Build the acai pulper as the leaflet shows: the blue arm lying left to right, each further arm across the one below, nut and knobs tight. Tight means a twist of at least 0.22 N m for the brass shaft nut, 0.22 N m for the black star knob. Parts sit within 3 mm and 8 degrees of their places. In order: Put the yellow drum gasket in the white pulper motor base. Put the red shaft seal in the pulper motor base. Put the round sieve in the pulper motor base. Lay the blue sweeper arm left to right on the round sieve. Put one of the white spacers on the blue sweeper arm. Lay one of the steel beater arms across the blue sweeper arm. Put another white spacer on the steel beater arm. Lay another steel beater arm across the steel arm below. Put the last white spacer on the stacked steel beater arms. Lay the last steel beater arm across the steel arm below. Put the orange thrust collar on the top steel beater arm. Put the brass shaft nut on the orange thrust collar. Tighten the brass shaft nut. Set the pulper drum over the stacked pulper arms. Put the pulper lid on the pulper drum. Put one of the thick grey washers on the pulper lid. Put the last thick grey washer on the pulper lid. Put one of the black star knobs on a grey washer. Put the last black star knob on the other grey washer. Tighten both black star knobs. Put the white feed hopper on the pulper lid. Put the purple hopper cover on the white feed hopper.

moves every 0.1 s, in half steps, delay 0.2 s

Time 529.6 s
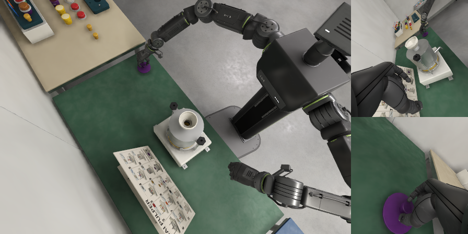C568 R467761440500600500407500463017t513518605i513560606m505537562r492534556l482533550e548675462 L569684272500600500582500443030t513490604i512431605m506464563r492466556l482467550e659648245

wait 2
Rt500504500i500497500
Rt500506500i500494500
hold
Rt500505500i500494500
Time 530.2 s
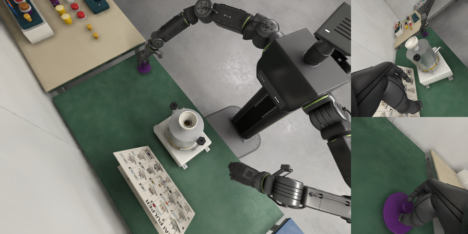C568 R466761440500600500407500463017t513519605i513560606m505537562r492534556l482533550e548675462 L569684272500600500582500443030t513490604i512431605m506464563r492466556l482467550e659648245

Rt500504500
Rt500504499i500494499r500500499l500500499
Rt501509497i502490496m500500498r500500498l500500498
Rt501513496i502486495m500500497r500500497l501500498
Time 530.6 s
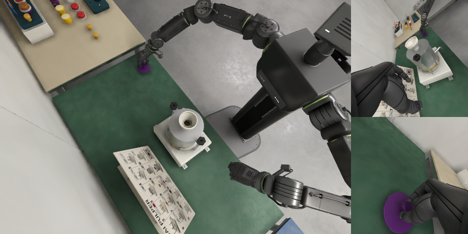C568 R466761440500600500407500463009t513524605i513554606m505537562r492534556l482533550e548675462 L569684272500600500582500443030t513490604i512431605m506464563r492466556l482467550e659648245

Rl501500498
Rt501514496i502487496m500500497r500500498l501501498
Rm500500497r500500498
Rr500500498l500500498
